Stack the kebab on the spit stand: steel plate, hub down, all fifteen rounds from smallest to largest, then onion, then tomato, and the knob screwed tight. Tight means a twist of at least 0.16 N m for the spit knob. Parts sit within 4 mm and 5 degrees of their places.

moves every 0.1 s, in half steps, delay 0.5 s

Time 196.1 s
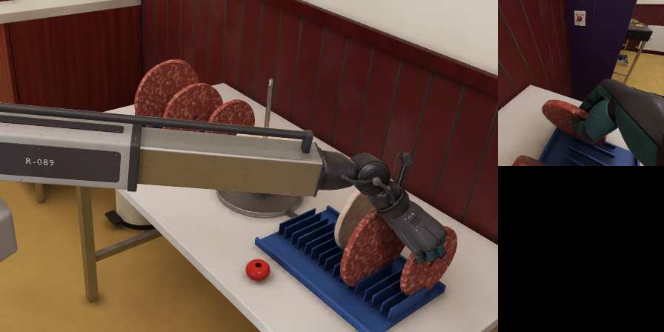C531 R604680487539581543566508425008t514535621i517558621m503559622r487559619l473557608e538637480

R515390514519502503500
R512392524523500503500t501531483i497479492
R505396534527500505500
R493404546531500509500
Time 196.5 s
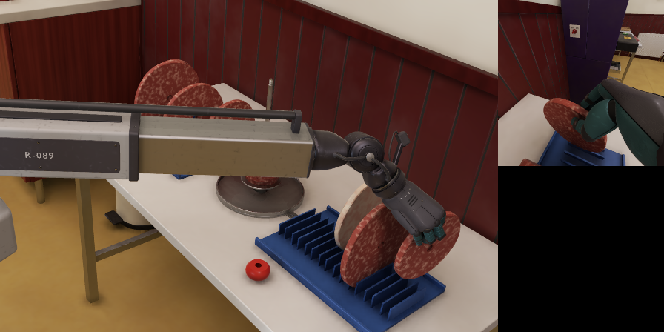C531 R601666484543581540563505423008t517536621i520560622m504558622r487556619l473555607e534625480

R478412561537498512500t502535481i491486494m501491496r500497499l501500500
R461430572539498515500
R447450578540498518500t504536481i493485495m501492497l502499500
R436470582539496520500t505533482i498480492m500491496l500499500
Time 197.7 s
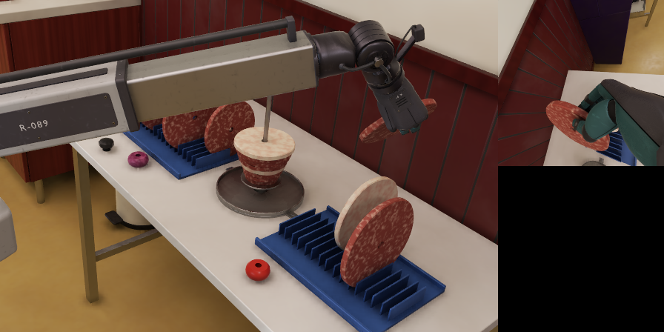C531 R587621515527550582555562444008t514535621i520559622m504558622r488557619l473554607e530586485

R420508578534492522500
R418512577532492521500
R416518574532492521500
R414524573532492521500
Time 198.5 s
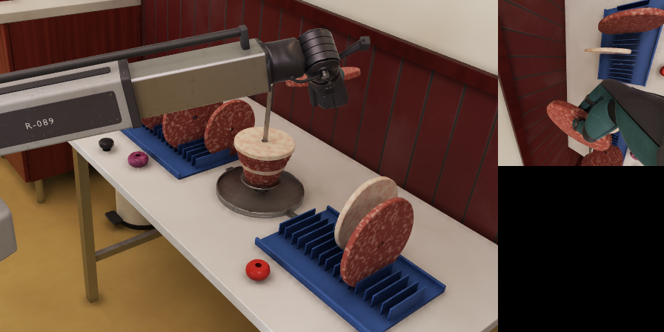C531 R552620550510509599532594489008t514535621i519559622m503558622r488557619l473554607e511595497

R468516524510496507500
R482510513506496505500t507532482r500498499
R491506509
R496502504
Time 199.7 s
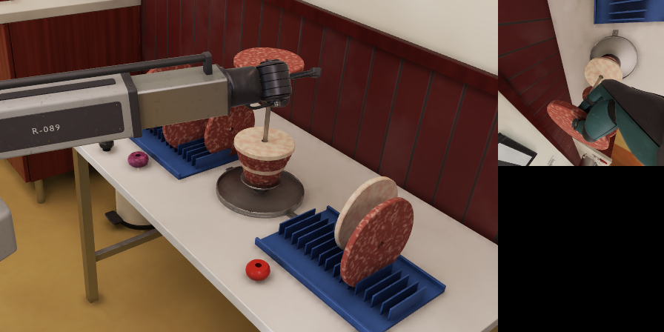C531 R526628570502481598511598518008t514535621i519559622m503558622r487557619l473554607e495612507

R511526501499500502500
R506524501499500502500
R502520501
R499520502
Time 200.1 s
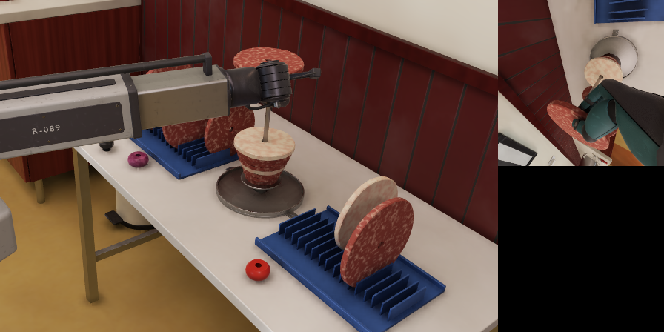C531 R526629570502481598511598519008t514535621i519559622m503558622r487557619l473554607e495613507

R499522502
R499522502
R502522501
R502532501
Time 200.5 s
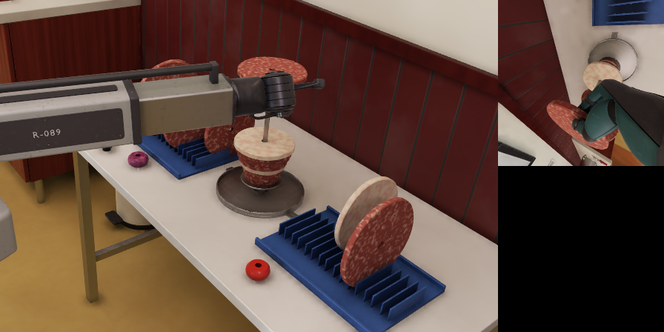C531 R528635570502482598509598518008t514535621i519559622m503558622r487557619l473554607e497617507

R500550500
R499570502497500501500
R499584502493500501500
R500580500484502501500
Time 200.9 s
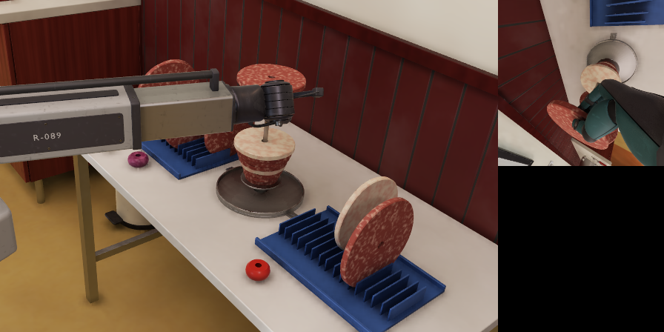C531 R528639570502482598509598518008t514535621i519559622m503558622r487557619l473554607e497621507

R498568499479502503500
R497552501481502502500
R499538502490502502500
R500518500
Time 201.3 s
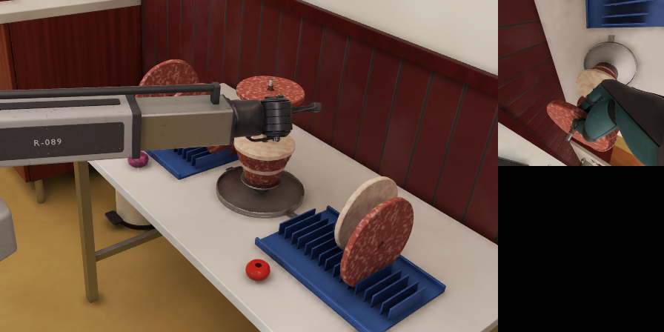C531 R528650570502482598509598517008t514535621i519559622m503558622r487557619l473554607e497630507

hold
R500500500500500500500
hold
R501498503
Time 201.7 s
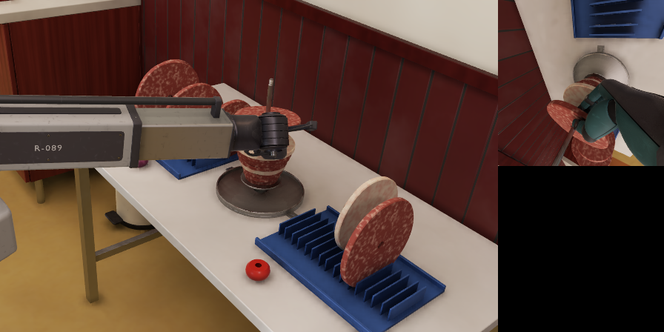C531 R528664570503493600509599506008t514535621i519559622m503558622r487557619l473554607e497637509

hold
hold
R502498501
hold
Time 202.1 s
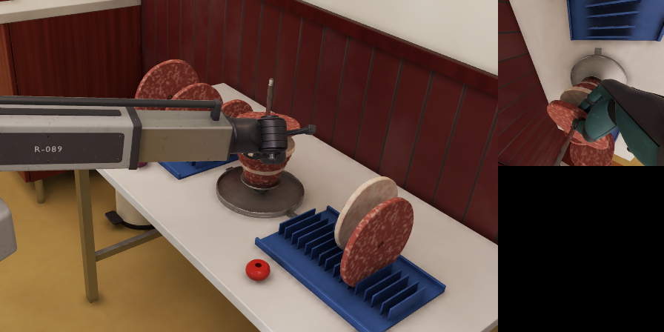C531 R528668570504496600509600503008t514535621i519559622m503558622r487557619l473554607e497639509

hold
hold
R500506496491500500500t504518493i501488497m501495498r500499500
R500514491481502502500t500499500i500499500m500499500r500499500
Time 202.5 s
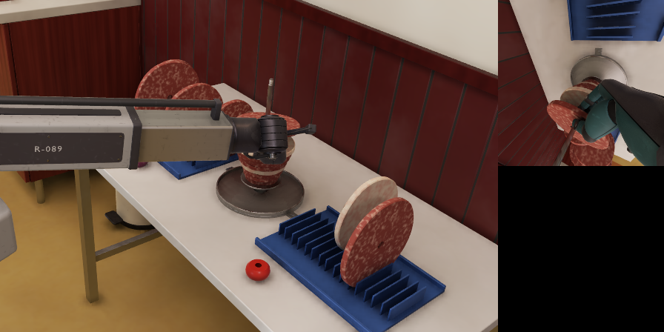C531 R528668570504497600509600503008t514535621i519559622m503558622r487557619l473554607e497638509

R499514488475502501500i499500500m500501500r500501500l500501500
R499512484472502502500i499501500
R498510481477502502500t500501499m500501499r500502500l500502500
R499508479484502501500t500500499i500502500m500501499r500502500l500502500
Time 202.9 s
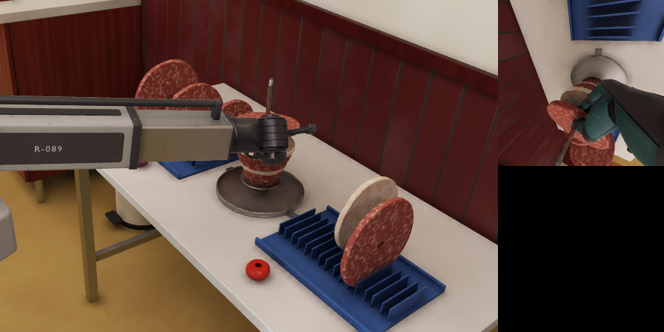C531 R528668570504497600509600502008t514535621i519559622m503558622r487557619l473554607e497638509

R499506479491502500500t500496499i500506500m500505499r500505500l500504500
R499506479t501492500i501513500m500510500r500509500l499514500
R499508479t501494501i501511500m501510500r501506499l499512500
R499510479i502506500m501507500r501507499l500510500
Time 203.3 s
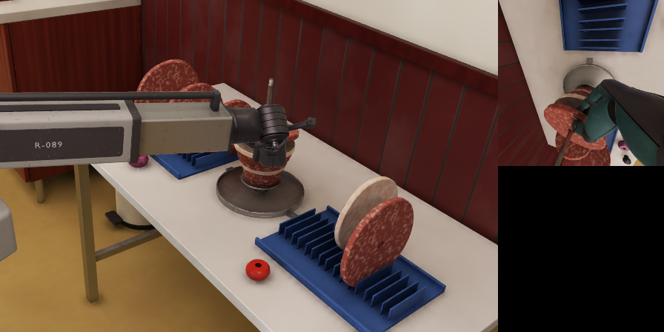C531 R528671567505515599508598485012t514532622i519560622m503560623r487558619l473556607e497635512

R498506477i501499500m501503500l500504500
R496498473496498500500i501496500m500498500r500502500
R480474483482496495500i500496500m500497500r500499501
R460450504470494489500m500496500
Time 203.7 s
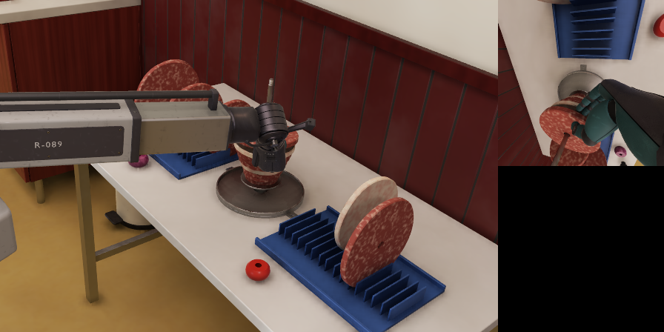C531 R528673562506520598508598479026t514528621i519570623m503568622r487566620l473564608e496633510

R445444542459490484500r500499500
R441454576452490480500
R441470598451490477500
R442484605452490476500
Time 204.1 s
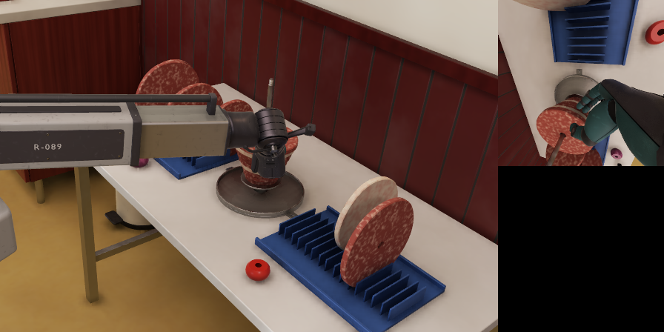C531 R527674557505521598508597478031t515526622i521571623m504572622r488571619l473571608e495634506

R443494608455490475500
R445500609457492474500
R447506610458492468500
R451510610460492464500
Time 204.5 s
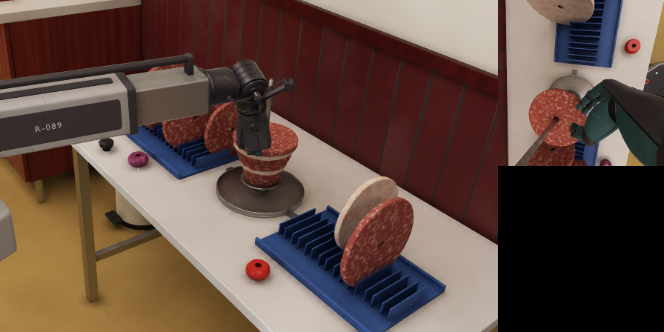C531 R517665563503546589520587454027t515526622i521569623m504569622r488569619l472571608e484619520

R454514609463492459500
R457516606464492457500
R461518599467492459500
R470520586472492463500
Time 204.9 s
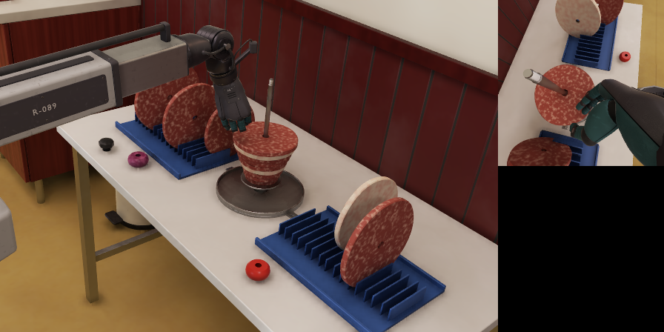C531 R504664587511574566540558429027t515526622i521569623m504568622r488569619l472571608e469613551

R481518560480494472500
R488514541488496480500
R495508520
R499504506499500497500
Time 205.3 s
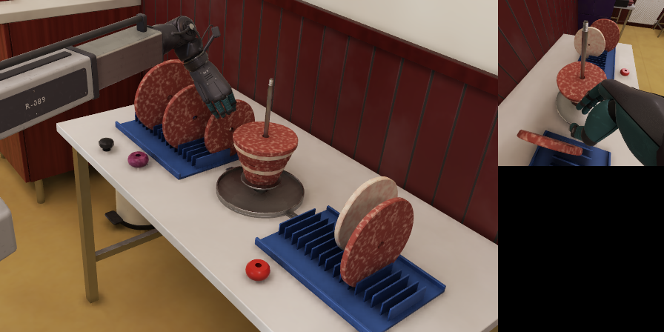C531 R495667609531584545557522421027t515526622i521569623m504568622r488569619l472571608e451619581

R503500499
hold
hold
hold
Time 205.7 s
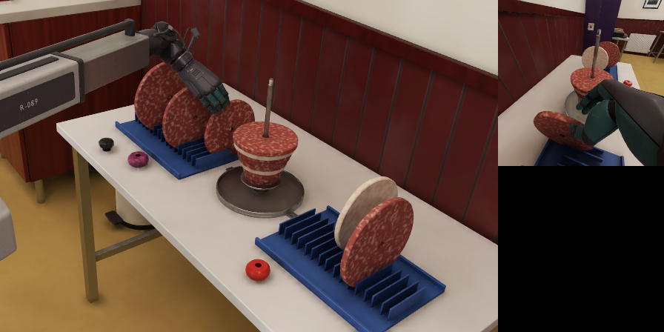C531 R491670620545582536562500421027t515526622i521569623m504568622r488569619l472571608e439629599

R504502497
hold
hold
R501500498
hold
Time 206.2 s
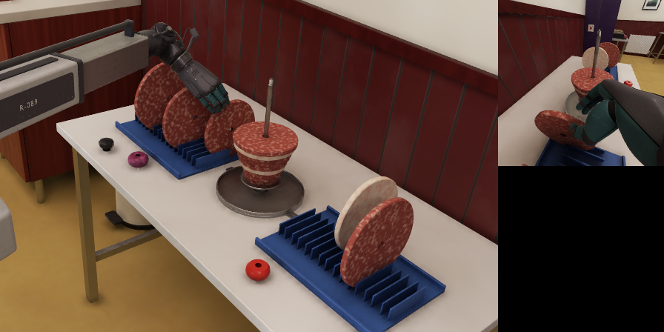C531 R491670621545582536562500421027t515526622i521569623m504568622r488569619l472571608e439630600

hold
R506516505
R512530511
R517538515
R518536514
R517528511
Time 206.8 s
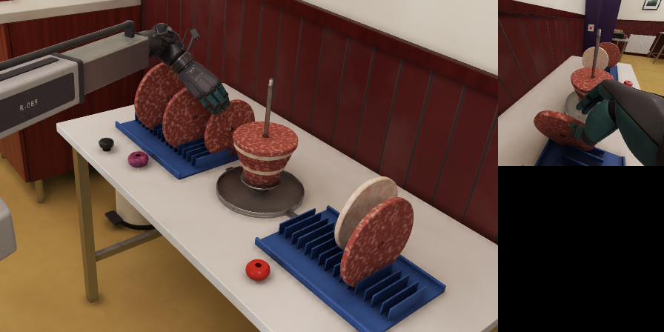C531 R491671620545582536562500421027t515526622i521569623m504568622r488569619l472571608e439630599

R513520509
R508512506
hold
R501500498
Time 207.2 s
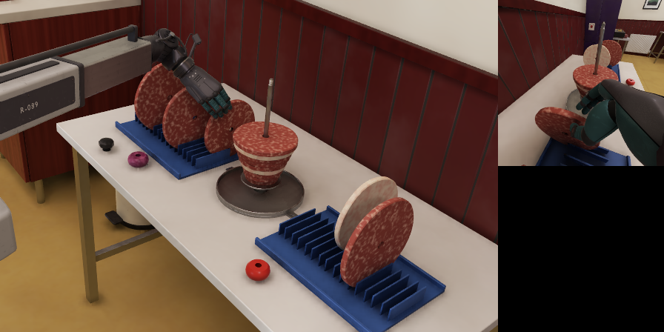C531 R493676622545582536562500421027t515526622i521569623m504568622r488569619l472571608e441635601

hold
hold
hold
Rt500503500i500499500m500498500r500497500l500495500
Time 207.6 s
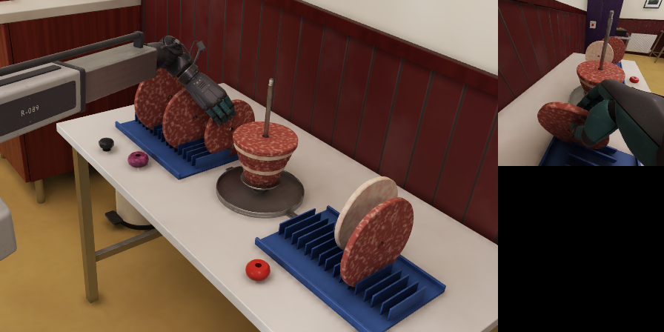C531 R496680624545582536562500421027t515526622i521569623m504568622r488569619l472571608e443639603

Rt500505500i500497500m500496500r500496500l500493500
Rr500496500l500494500
Rt500505500i500497500m500496500r500496500l500495500
Rt500504500i500497500m500496500r500496500l500496500
Rt500504500i500497500m500496500r500496500l500496500
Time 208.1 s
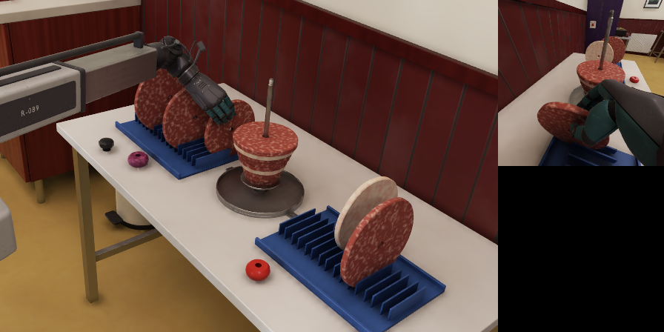C531 R496680624545582536562500421027t515526622i521569623m504568622r488569619l472571608e443639603

Rt500505500i500497500m500496500r500496500l500496500
Rt500502500i500497500m500496501r500496500l500496500
Rt500499499i501496499m500501500r500496500l500495500
Rt500499499r500501500l501500500
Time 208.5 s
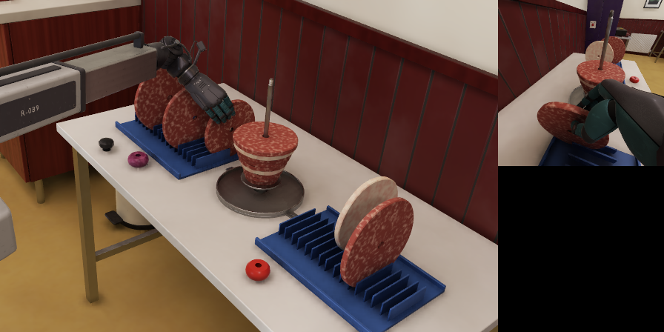C531 R496680624545582536562500421019t515531622i521566623m504564622r488565619l472564608e443639603

Rl500501500
Rr500502500
Ri500501500
hold
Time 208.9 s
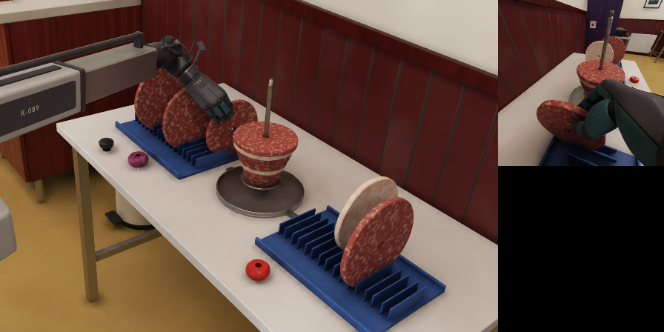C531 R496680624545582536562500421012t515533623i521562623m504560623r488560619l472559608e443639603

hold
Ri500501501
Rt501514496i499499500m500497499r500498500l500501500
Rt503527488i499491497m500493497r500497499
Rt505535481i499484494m500490496r500495498
Rt505531483i499483494m500490496r501494498l500499500
Rm501489495
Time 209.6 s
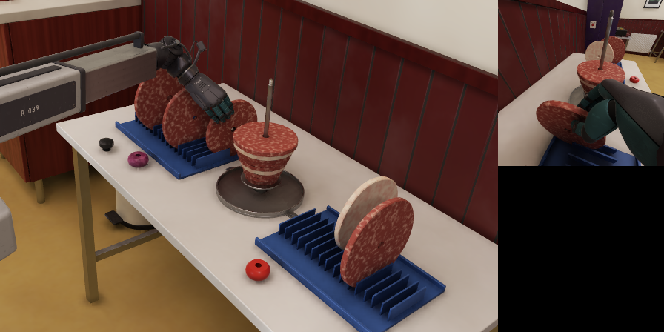C531 R496680624545582536562500421014t515532622i522561622m504562623r488561619l472559608e443639603

Ri499483494l500498500
Rt504530483
Rr500494498
R499498502
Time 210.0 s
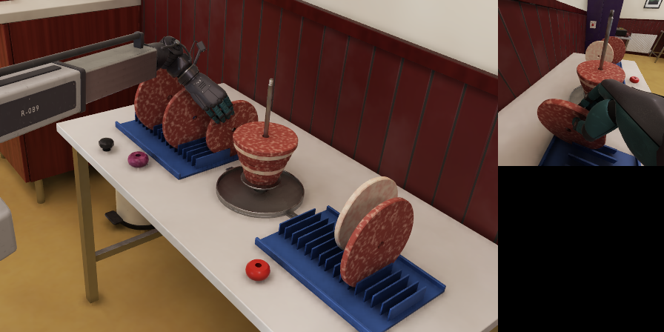C531 R496680624545582536562500421008t515538621i521561622m504561622r487561619l472561608e443639603

hold
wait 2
R497488496
R493474492
R486460488
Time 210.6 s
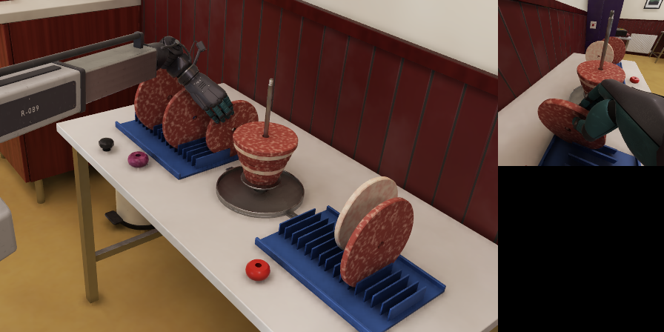C531 R496680624545582536562500422008t515538621i520561622m505561622r487560619l472560608e443639603

R482452486
R482442482
R483436476506502501500
R491430464520502505500i500482494m500490496l500501500
R503430450534504508500
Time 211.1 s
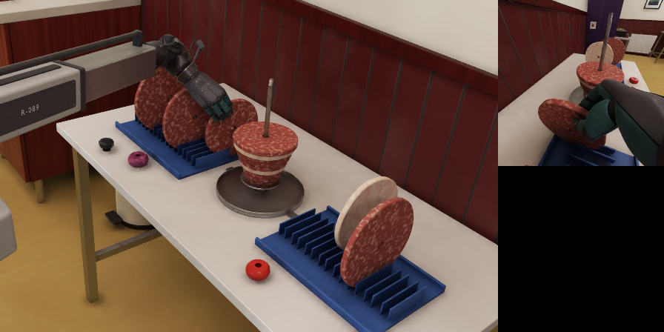C531 R495679624545582536562500422008t515538621i520561622m505561622r487560619l472560608e442637603

R515438445544506511500
R520450447547508513500
R523456451547508513500
R524456452546508512500
